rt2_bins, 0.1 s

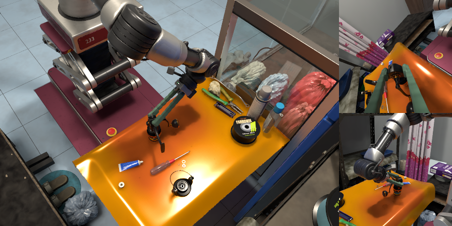R 470 -10 112, -2 -84 -55, -83 32 -45, 41. Camera 898 -342 909, -42 40 -82, 64 77 4

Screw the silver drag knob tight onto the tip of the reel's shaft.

0 128 128 128 128 129 124 171
